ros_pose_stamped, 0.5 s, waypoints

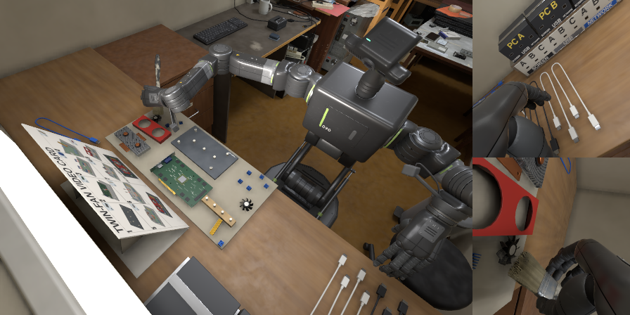R 448 -632 878, -57 -57 -59, 72 -69 -3, 32, tips 15 24 124, 21 71 125, 5 70 125, -13 65 122, -28 68 109. L 420 281 958, 0 0 -100, -100 0 0, 96, tips 15 12 123, 21 -106 124, 4 -106 125, -13 -107 122, -28 -104 102. Base. Camera 829 60 1531, -48 -33 -81, -66 75 9
right_pose: {position: {x: 0.4483, y: -0.6324, z: 0.8779}, orientation: {x: 0.817, y: 0.357, z: -0.422, w: 0.167}}
right_gripper: {position: 0.0320}
right_thumb: {thumb_x: 0.0152, thumb_y: 0.0235, thumb_z: 0.1242}
right_index: {index_x: 0.0210, index_y: 0.0710, index_z: 0.1251}
right_middle: {middle_x: 0.0050, middle_y: 0.0702, middle_z: 0.1252}
right_ring: {ring_x: -0.0125, ring_y: 0.0652, ring_z: 0.1217}
right_little: {little_x: -0.0277, little_y: 0.0675, little_z: 0.1094}
left_pose: {position: {x: 0.4203, y: 0.2806, z: 0.9576}, orientation: {x: 0.707, y: -0.707, z: -0.001, w: 0.001}}
left_gripper: {position: 0.0960}
left_thumb: {thumb_x: 0.0151, thumb_y: 0.0120, thumb_z: 0.1231}
left_index: {index_x: 0.0211, index_y: -0.1057, index_z: 0.1242}
left_middle: {middle_x: 0.0040, middle_y: -0.1062, middle_z: 0.1253}
left_ring: {ring_x: -0.0125, ring_y: -0.1069, ring_z: 0.1215}
left_little: {little_x: -0.0281, little_y: -0.1044, little_z: 0.1022}
base: {forward: 0.0000, left: 0.0000, turn_left: 0.000}

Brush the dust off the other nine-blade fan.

right_pose: {position: {x: 0.4415, y: -0.6494, z: 0.8541}, orientation: {x: 0.825, y: 0.335, z: -0.428, w: 0.157}}
right_gripper: {position: 0.0173}
right_thumb: {thumb_x: 0.0168, thumb_y: 0.0626, thumb_z: 0.1082}
right_index: {index_x: 0.0199, index_y: 0.0486, index_z: 0.1179}
right_middle: {middle_x: 0.0052, middle_y: 0.0532, middle_z: 0.1182}
right_ring: {ring_x: -0.0119, ring_y: 0.0616, ring_z: 0.1207}
right_little: {little_x: -0.0276, little_y: 0.0674, little_z: 0.1094}
left_pose: {position: {x: 0.4197, y: 0.2806, z: 0.9579}, orientation: {x: 0.707, y: -0.707, z: -0.001, w: 0.001}}
base: {forward: -0.0001, left: -0.0001, turn_left: 0.000}
